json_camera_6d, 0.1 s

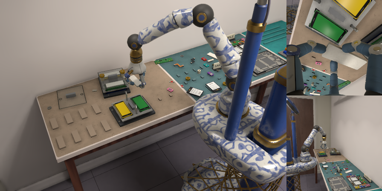R -27 -59 1475, 5 76 65, -49 -54 68, 38, tips 0 -27 132, 24 13 133, -24 13 133. Base. Camera 1046, -4 -76 -64
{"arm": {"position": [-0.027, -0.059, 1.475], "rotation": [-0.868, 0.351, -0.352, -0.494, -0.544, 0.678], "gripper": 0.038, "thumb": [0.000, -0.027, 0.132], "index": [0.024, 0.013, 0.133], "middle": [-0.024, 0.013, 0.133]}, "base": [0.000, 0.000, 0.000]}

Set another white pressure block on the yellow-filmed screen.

{"arm": {"position": [-0.058, -0.015, 1.449], "rotation": [-0.877, 0.333, -0.346, -0.478, -0.549, 0.685], "gripper": 0.024, "thumb": [0.000, -0.023, 0.131], "index": [0.012, 0.009, 0.127], "middle": [-0.012, 0.009, 0.127]}, "base": [0.000, 0.000, 0.000]}
